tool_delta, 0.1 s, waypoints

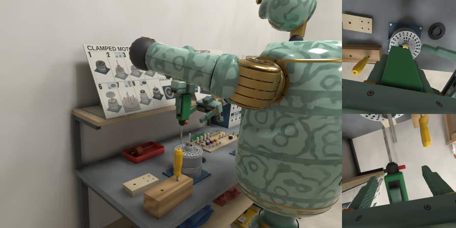R 113 286 993, -72 36 -60, 64 -1 -77, 85. L 63 253 974, 0 100 -1, 77 1 64, 42. Base. Camera 548, 1 27 96, 100 -5 0

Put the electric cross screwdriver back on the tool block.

R500487549501501499501 L500500499500500500490 B500500500
